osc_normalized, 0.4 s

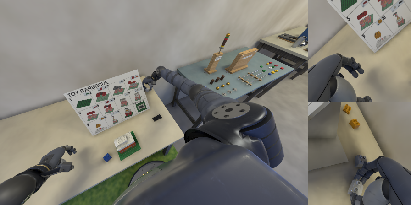R 640 -370 31, 0 0 -100, 84 54 0, 26, tips 16 26 124, 24 67 125, 6 66 125, -10 40 64, -21 39 57. L 398 218 122, 0 0 -100, -97 22 0, 50, tips 15 -14 124, 24 -79 125, 6 -79 125, -10 -41 66, -21 -39 59. Base. Head -37 53. Camera 110 -44 663, 48 -36 -80, -60 -80 0

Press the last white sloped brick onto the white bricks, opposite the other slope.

[0.000, 0.002, 0.258, 0.000, 0.000, 0.000, 0.78, 0.000, 0.000, 0.000, 0.000, -0.013, -0.002, 0.001, -0.013, -0.002, 0.001, -0.001, -0.024, 0.003, 0.007, -0.018, 0.000, 0.000, 0.000, 0.000, 0.000, 0.000, -0.04, 0.000, 0.000, 0.000, 0.000, 0.000, 0.000, 0.000, 0.000, 0.000, 0.000, 0.000, 0.000, 0.000, 0.000, 0.000, 0.000, 0.000, 0.000, 0.000, 0.000]
